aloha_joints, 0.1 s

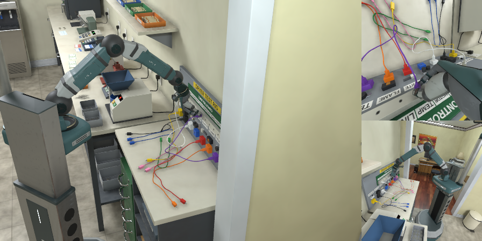R joints 35 43 87 22 -115, 583 -407 1062, 18 -79 -59, 39 61 -69, 5, tips 18 34 125, 16 63 127, 7 45 62. Torso joints 769. Base. Camera -946 -1194 2007, 75 44 -50, 50 -86 0
[0.606, 0.759, 1.521, 0.385, -2.011, 0.05, 0.018, 0.034, 0.125, 0.016, 0.063, 0.127, 0.007, 0.045, 0.062, 0.769, 0.000, 0.000, 0.000]

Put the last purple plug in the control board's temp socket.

[0.606, 0.759, 1.520, 0.385, -2.011, 0.15, 0.016, 0.027, 0.125, 0.015, 0.068, 0.126, 0.007, 0.044, 0.067, 0.769, 0.000, 0.000, 0.000]
